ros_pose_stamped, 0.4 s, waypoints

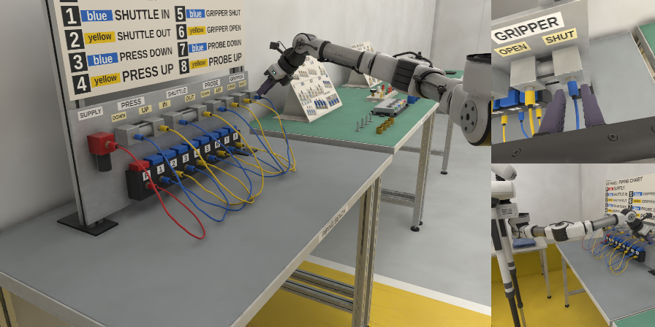R 953 -386 238, 71 -1 -71, -1 -100 0, 22. Base. Camera 231 880 488, 50 -80 -33, -85 -53 -3
pose: {position: {x: 0.9531, y: -0.3859, z: 0.2380}, orientation: {x: 0.923, y: -0.007, z: 0.384, w: 0.002}}
gripper: {position: 0.0224}
base: {forward: 0.0000, left: 0.0000, turn_left: 0.000}

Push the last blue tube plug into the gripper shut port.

pose: {position: {x: 0.8887, y: -0.3850, z: 0.2882}, orientation: {x: 0.924, y: -0.007, z: 0.383, w: 0.001}}
gripper: {position: 0.0411}
base: {forward: 0.0002, left: -0.0001, turn_left: 0.000}
